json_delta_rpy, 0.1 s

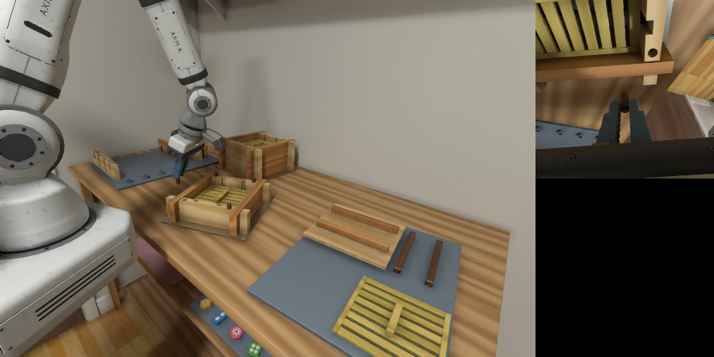R 389 -39 127, -2 40 -92, -100 -6 0, 11. Base. Camera -182 -508 413, 87 31 -39, 35 -94 2

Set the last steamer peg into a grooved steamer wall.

{"arm": {"position": {"x": -9.0, "y": -11.2, "z": -2.9}, "grip": 0.00}}
